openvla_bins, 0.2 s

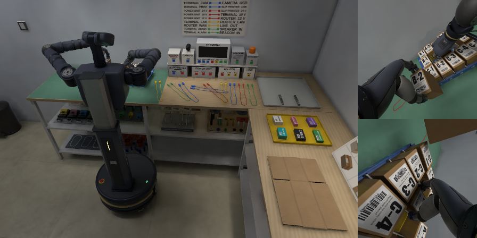R -447 -465 2194, 27 36 90, -96 2 28, 61, tips 15 8 125, 24 85 125, 6 85 126, -10 41 60, -22 40 54. L -627 -506 2010, 3 79 62, -21 61 -77, 73, tips 15 -4 125, 24 -91 125, 6 -92 125, -10 -42 56, -22 -42 51. Base. Camera 1091, -3 -78 -62

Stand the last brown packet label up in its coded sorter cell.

129 122 123 128 128 128 162 128 128 128 128 128 128 128 128 128 128 129 128 127 128 127 136 122 134 128 128 128 154 128 128 128 128 128 128 128 128 128 128 128 128 128 128 128 128 128 128
